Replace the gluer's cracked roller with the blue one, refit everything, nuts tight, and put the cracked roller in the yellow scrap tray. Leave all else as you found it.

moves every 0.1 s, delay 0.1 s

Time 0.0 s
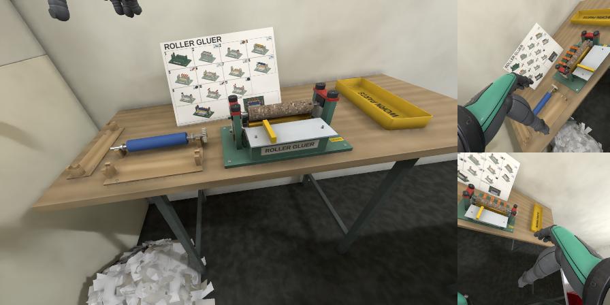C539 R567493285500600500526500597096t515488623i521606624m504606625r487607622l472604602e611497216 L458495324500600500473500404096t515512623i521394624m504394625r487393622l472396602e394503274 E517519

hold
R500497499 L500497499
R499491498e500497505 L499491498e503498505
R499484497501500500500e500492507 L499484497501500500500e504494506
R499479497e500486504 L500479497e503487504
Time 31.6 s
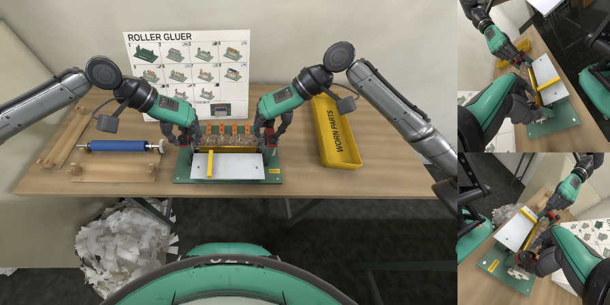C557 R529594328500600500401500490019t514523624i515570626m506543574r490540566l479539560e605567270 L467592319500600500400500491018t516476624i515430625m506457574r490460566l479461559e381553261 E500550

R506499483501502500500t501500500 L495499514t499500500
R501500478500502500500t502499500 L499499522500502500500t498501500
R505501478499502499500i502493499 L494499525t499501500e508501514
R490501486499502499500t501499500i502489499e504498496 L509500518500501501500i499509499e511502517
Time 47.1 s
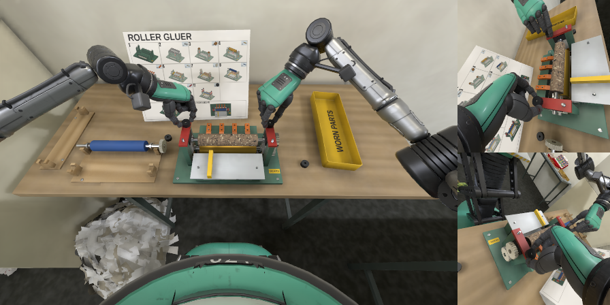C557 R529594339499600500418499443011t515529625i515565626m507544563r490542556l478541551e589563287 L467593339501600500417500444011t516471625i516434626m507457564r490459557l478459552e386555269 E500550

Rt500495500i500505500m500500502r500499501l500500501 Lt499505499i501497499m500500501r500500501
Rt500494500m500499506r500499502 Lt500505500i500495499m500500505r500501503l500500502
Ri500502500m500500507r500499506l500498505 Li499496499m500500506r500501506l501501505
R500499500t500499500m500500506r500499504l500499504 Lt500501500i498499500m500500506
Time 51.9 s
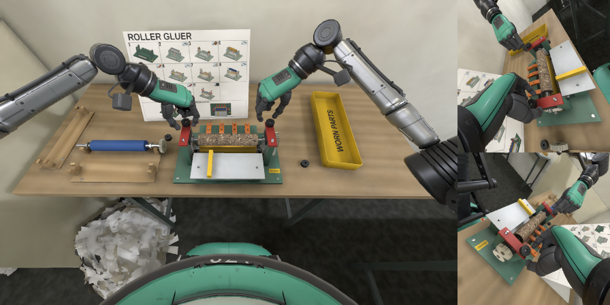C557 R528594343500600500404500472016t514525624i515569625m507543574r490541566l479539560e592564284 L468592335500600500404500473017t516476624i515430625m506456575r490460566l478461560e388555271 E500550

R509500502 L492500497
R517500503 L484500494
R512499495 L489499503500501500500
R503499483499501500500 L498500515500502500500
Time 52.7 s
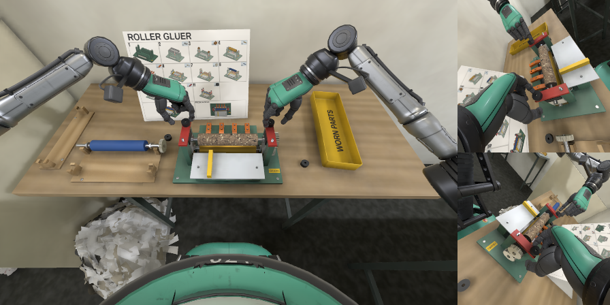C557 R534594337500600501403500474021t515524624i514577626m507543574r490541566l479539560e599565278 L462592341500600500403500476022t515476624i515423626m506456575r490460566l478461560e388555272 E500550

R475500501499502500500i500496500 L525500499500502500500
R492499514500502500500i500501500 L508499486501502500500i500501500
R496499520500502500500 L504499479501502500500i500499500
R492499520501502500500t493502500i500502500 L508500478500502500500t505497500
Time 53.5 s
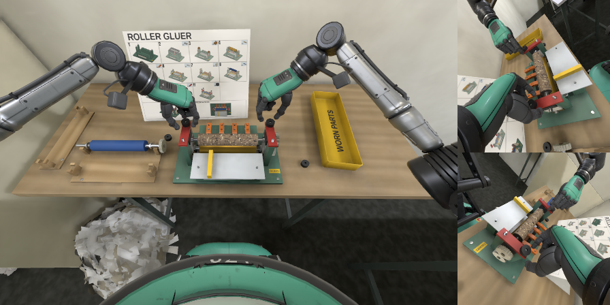C557 R532594343500600500402500481017t513524624i515570625m507543574r490541566l479539560e596564281 L464593334500600500402500482017t517475624i515430625m506456574r490460566l478461560e387554269 E500550

R503501478500502500500 L497500521
R508501479500502499500t502499501e519499483 L492500524500501501500t499501500
R492500485500502500500i501491499 L507500518500501501500i498508499
R471500491499502500500i501490499 L528500509500502500500i500510499
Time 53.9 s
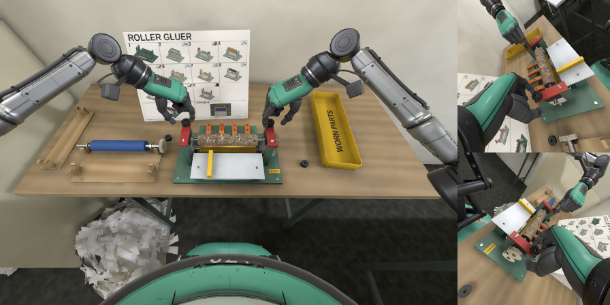C557 R533594337500600501401500484021t514524624i515576626m507543574r490541566l479539560e601565276 L463593341500600500401500485021t515475624i515423626m506456575r490460566l478461560e390555274 E500550

R475499503499502500500i500496500 L524500496501502500500i500504500
R493499515500502500500i500501500 L506500485501502500500i500501500
R498499520500502500500 L503499479500502500500i500499500
R495499521501502500500t493502499 L507499478500503500500t505497500
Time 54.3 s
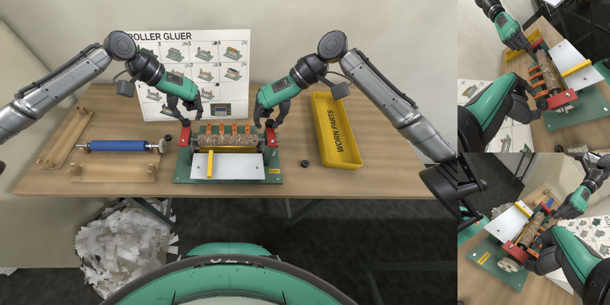C557 R526594337500600499401500487018t522522625i515568625m507543574r490541566l479539560e597566279 L470592341500600500401500488019t510478624i515431625m506456574r490460566l478461560e394556277 E500550

R509500516501502501500t490506498 L491500484t507493500
R529500509501502501500t492509498 L470500493499502500500t505491499
R525500495500503500500t498504499 L475500504499502500500t502497499e492494494
R506499483t502500500 L495499515500502500500t499500500e506498509
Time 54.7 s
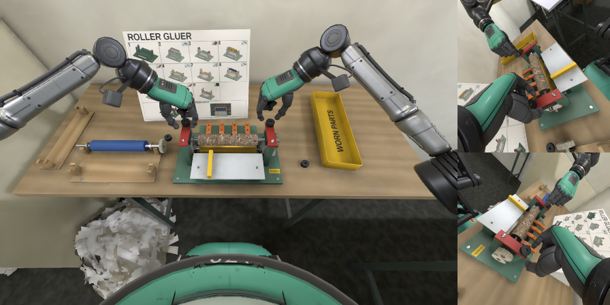C557 R533594343500600500400500491017t512524624i515570625m507543574r490541566l479539560e599565278 L464592335500600500400500492017t517475624i515430625m506456574r490460566l478461560e389555271 E500550

R501500478500502500500 L499499522500502500500t498502500e512500514
R505501478t502499501i502493500 L494499524501502500500
R490501486499502500500i502490500 L509500517i499509499
R470500494499502500500i501489499 L530501506500502501500i500510499
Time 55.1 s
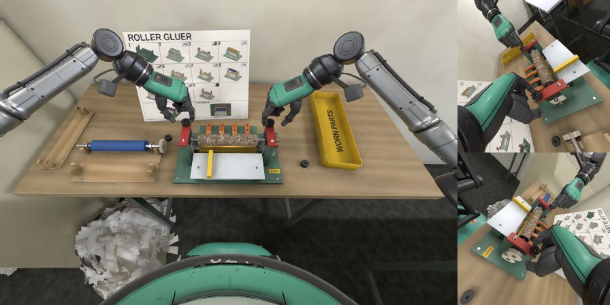C557 R533594336499600501400500494021t515524624i514577626m507543574r490541566l479539560e603565274 L463592342501600500400501496021t515476624i515423626m506456575r490460566l478461560e392555276 E500550

R475499506500502500500i500496499 L524500494i500504499
R495500515500502500500i499501500 L505499484500502500500i500501500
R500500520500502500500 L500499478500502499500t502498500i500499500
R495499521501502500500t493501499 L505500477500502499500t506497500
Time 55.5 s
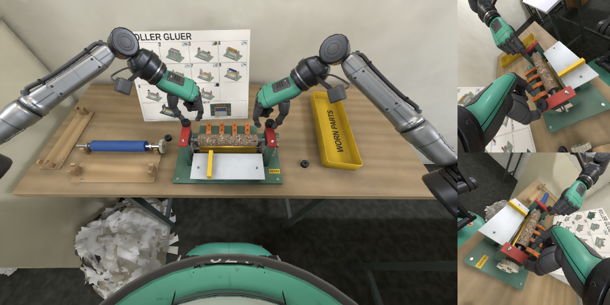C557 R526594337500600500400500497018t521523625i515568625m507543574r490541566l479539560e599567277 L470592341500600500400500498020t510479624i515432625m506456574r490460566l478461560e395556278 E500550

R502500515501502500500t491506499i500501500 L499500485500502500500t508492500i500499500
R513500507500502500500t493510498 L486500495500502500500t505491499
R514500501t497507499 L486500500499502500500t501497500
Rt501501500 Lt499500500
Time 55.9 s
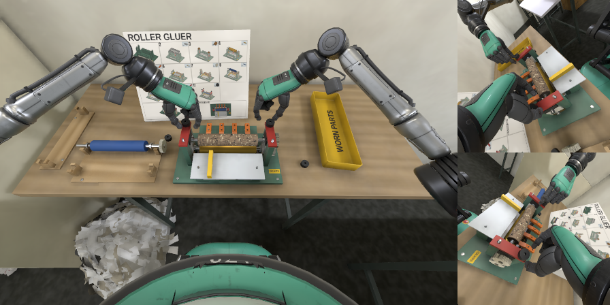C557 R529594343500600500400500501017t513524624i515569625m507543574r490541566l479539560e597566279 L467592335500600501400500502017t517475624i515430625m506456574r490460566l478461560e391556274 E500550

Lt498501500
L500499500
Rt501499500 Lt499501500
hold
R505499500 L495500500
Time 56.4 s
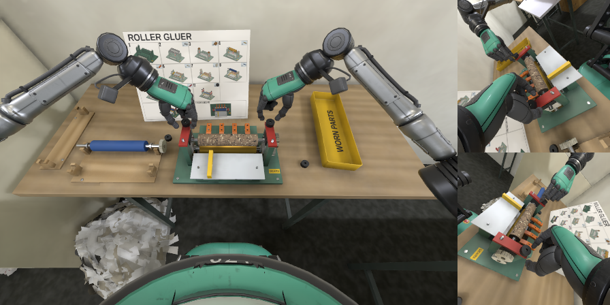C557 R529594343500600500400500501017t514524624i515570625m507543574r490541566l479539560e597566279 L467592335500600500400500502017t515476624i515430625m506456574r490460566l478461560e391556274 E500550

R514499500 L485499500
R515499496500501500500 L485499504
R503500488 L496499512500501500500
R497500481500502500500e513499488 L503500519500502500500
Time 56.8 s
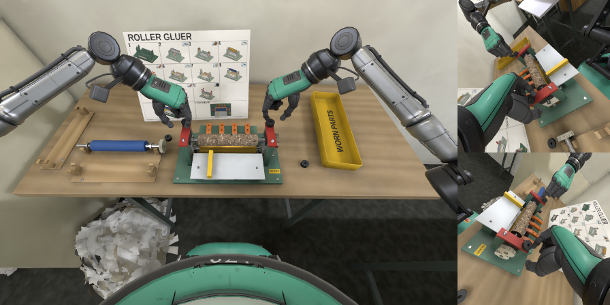C557 R533594343500600500400500501018t515524624i515571626m507543574r490541566l479539560e600565277 L463592335500600500400500502018t515476624i515429625m506456575r490460566l478461560e390556273 E500550

R501501476 L498500525501502500500e512498515
R498501481499502500500i502492499 L502500522501501501500i498507499
R477501492499502500500i502489498 L522500510501501501500i499511499
R470500503500502500500i501491498 L529500497501502500500i500508499
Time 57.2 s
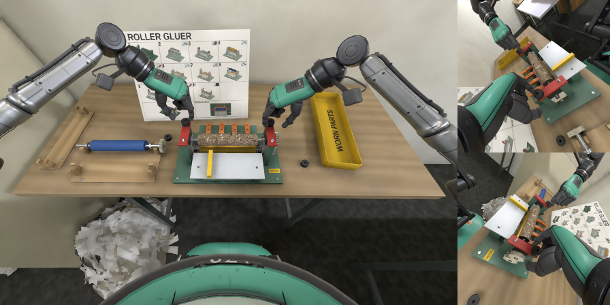C557 R531593335500600500400500505018t515524624i515571625m507543574r490541566l479539560e603566273 L465592343500600500400500506019t515476624i515428625m506456574r490460566l478461560e397556281 E500550

R486499513500502500500i500499500 L513499487500502500500i500501500
R501499519500503500500i499502501 L499499481500502500500
R499499522 L500500477500503500500
R504499518501502500500t493505499 L496500481t507495500i500499500
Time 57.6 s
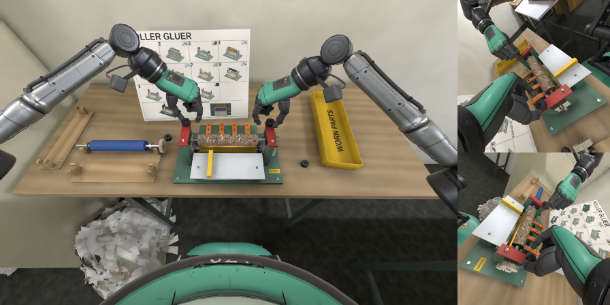C557 R526593340500600500400500509023t521518625i515569625m507543574r490541566l479539560e598566278 L470592338500600501400500509023t509482624i515431625m506456574r490460566l478461560e395556279 E500550

R523500507500502501500t493510499 L477500492499502499500t507491500
R530500496500502500500 L470499504499502500500
R513500486501502500500t500501500 L488499513500502500500t500499500
R498499481500502500500t502499500 L503499519500503500500t499501500
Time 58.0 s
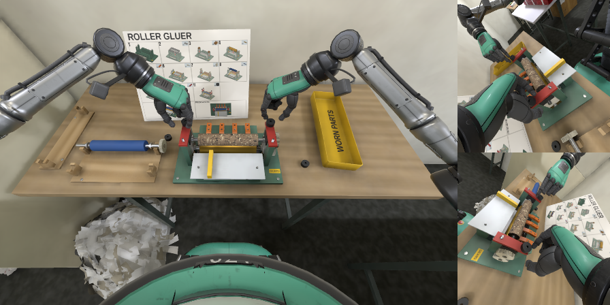C557 R534593342500600500401500511016t513526624i514571626m507543574r490541566l479539560e603565274 L462592336500600500401500513018t517475625i516428626m506456575r490460566l478461560e393556276 E500550

R499501477499502500500 L501500524
R495501482t501499500i502491499 L504500520501501501500t499501500i498508499e513496514
R477501494500502500500i502489499 L522500507501502501500i499511499e514498513
R470499505500502500500i501492499 L529499494500502500500i500508499
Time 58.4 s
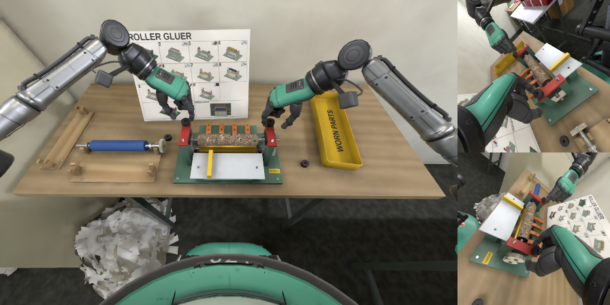C557 R531594335500600500401500515018t515524624i515571626m507543574r490541566l479539560e604566271 L465592344500600500401500516019t515476625i515429625m506456574r490460566l478461560e399555282 E500550

R488499513500502500500i500499500 L512500486500502500500i501501500
R503499518500502500500i500502500 L496500481500502500500i500499500
R502499522500503500500 L498500477500502500500
R506499519t493505499 L495500482500502500500t507495499i500499500
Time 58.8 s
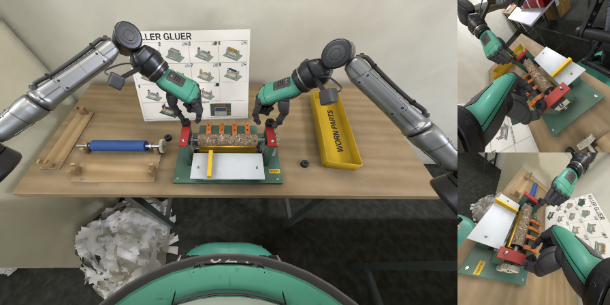C557 R526593340500600500402500518023t521518625i515569625m507543574r490541566l479539560e599566277 L470592338500600500402500519023t510482625i515431625m506456574r490460566l478461560e397556280 E500550

R524500506501502501500t493510499 L477500495499502499500t507491499
R529500493501502500500 L471500508499502499500t503494499
R511500485500502500500t500501500 L489499514500503500500t500499500
R496499481500502500500t502499500 L504499518t498501500
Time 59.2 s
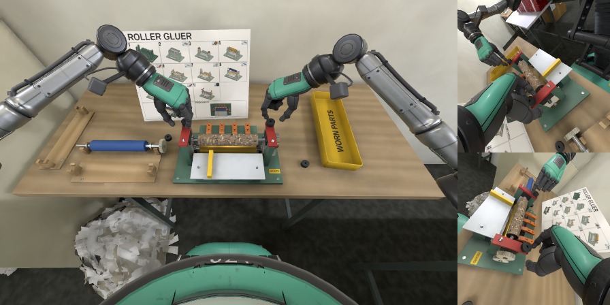C557 R533593342500600500402500521016t513525624i515570625m507543574r490541566l479539560e603565273 L463592336501600500402501522017t517475624i515430625m506456575r490460566l478461560e394556277 E500550

R497501477499502500500i501496500 L503499524500502501500i498502500
R494501484i501492499 L506500520i499507499
R476501498499502500500i500490499 L523500505501501500500i499511499
R471500509500503500500i500494499 L528500491501502500500i500509499e507501505
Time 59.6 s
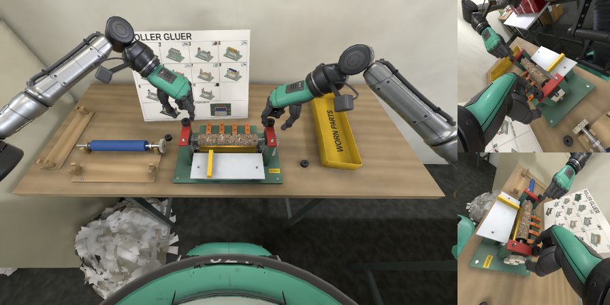C557 R530593334500600500403500524017t515524624i515571625m507543574r490541566l479539560e605567271 L466592344500600499403500526018t515476624i515428626m506456574r490460566l478461560e401556284 E500550

R489499515500503500500i500499500 L510500485500502500500i500502500e495499497
R505499517500502500500i500502500 L495499482500502500500i500499500
R505499521501502500500t496502500 L496500477500502500500
R502499515t494506499 L498500485500502500500t505495500
